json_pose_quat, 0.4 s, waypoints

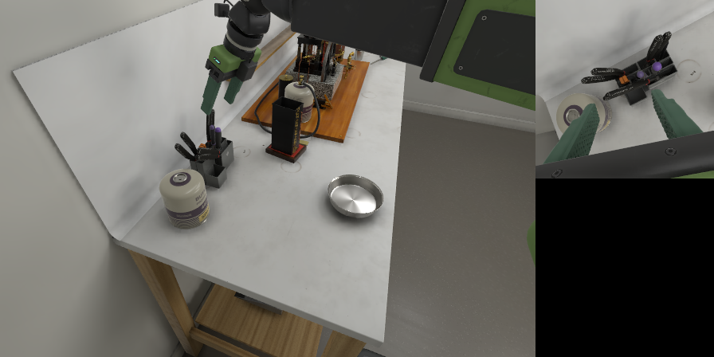R 325 762 274, 3 43 -90, 97 -24 -9, 67. Camera -206 435 595, 69 26 -68, 36 -93 1
{"arm": {"position": [0.325, 0.762, 0.274], "rotation": [0.167, -0.773, -0.594, -0.146], "gripper": 0.067}}

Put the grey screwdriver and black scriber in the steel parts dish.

{"arm": {"position": [0.449, 0.822, 0.326], "rotation": [0.372, -0.650, -0.652, -0.120], "gripper": 0.014}}
